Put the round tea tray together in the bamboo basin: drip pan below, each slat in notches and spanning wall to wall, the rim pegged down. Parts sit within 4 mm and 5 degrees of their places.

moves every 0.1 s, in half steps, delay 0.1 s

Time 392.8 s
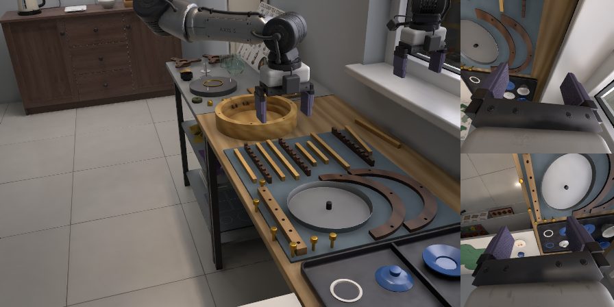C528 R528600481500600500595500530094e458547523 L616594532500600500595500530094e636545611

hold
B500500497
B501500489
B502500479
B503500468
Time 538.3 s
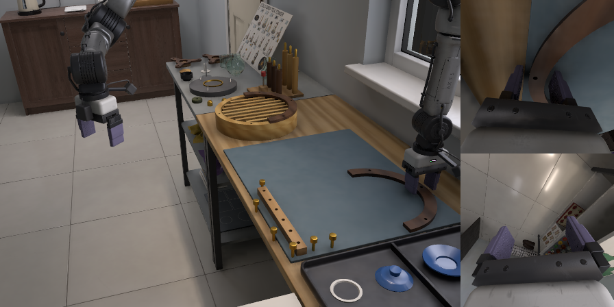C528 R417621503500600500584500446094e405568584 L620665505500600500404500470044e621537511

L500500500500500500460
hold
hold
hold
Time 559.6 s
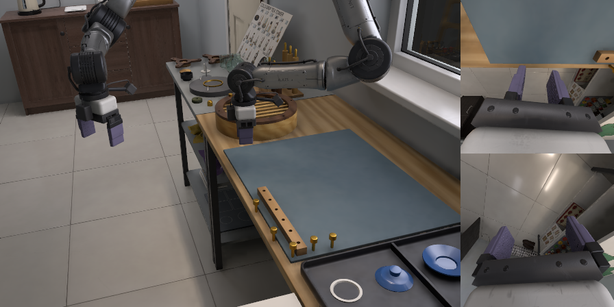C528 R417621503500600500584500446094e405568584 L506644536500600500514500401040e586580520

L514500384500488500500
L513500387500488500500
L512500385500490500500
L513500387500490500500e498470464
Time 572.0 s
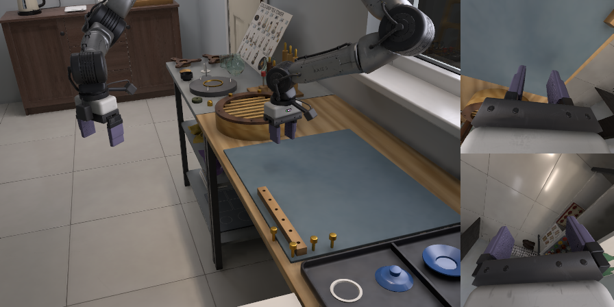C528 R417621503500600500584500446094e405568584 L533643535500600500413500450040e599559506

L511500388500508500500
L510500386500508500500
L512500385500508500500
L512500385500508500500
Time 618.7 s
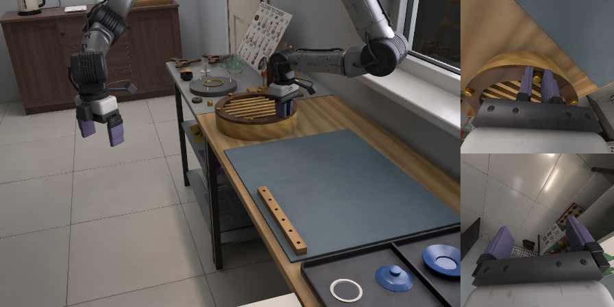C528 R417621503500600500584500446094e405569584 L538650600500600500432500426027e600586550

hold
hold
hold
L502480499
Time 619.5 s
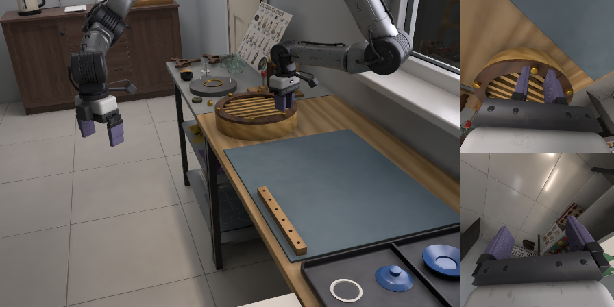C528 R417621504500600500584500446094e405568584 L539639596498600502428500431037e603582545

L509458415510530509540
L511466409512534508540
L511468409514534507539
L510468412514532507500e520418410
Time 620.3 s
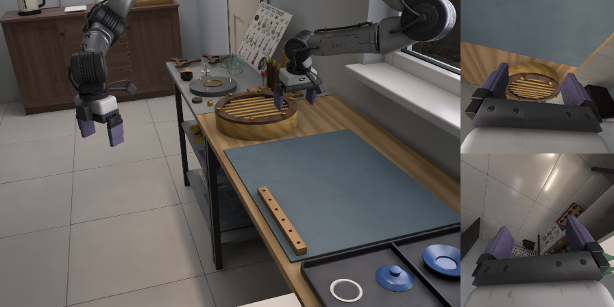C528 R417621503500600500584500446094e405568584 L543625563493598520406500467094e612554513

L501494482503506501500
L500498494
L501500497
hold
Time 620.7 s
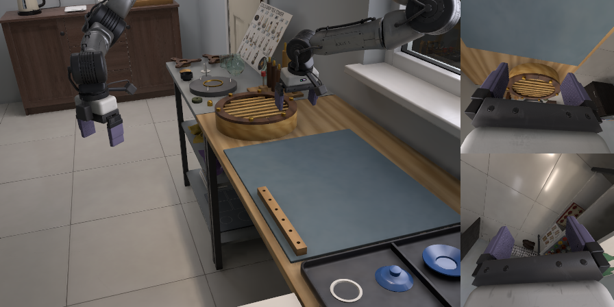C528 R417621503500600500584500446094e405568584 L543625560493597521405500470094e613552512

hold
hold
hold
hold
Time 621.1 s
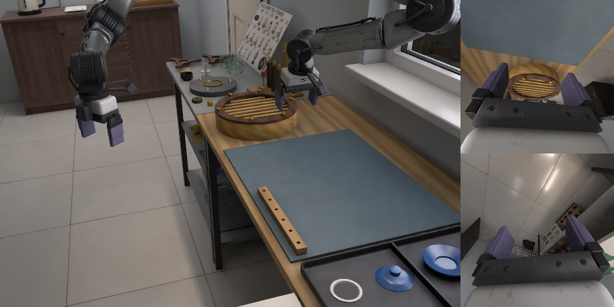C528 R417621503500600500584500446094e405568584 L543625560493597521405500470094e613552512

hold
hold
hold
hold
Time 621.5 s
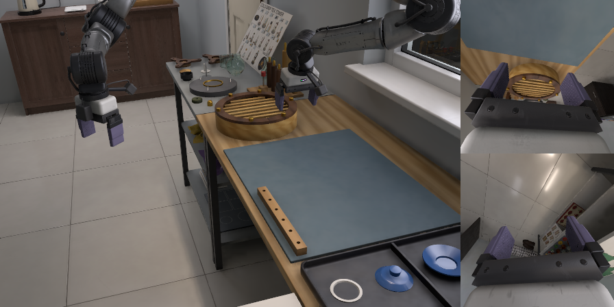C528 R417621503500600500584500446094e405568584 L543625560493597521405500470094e613552512

done
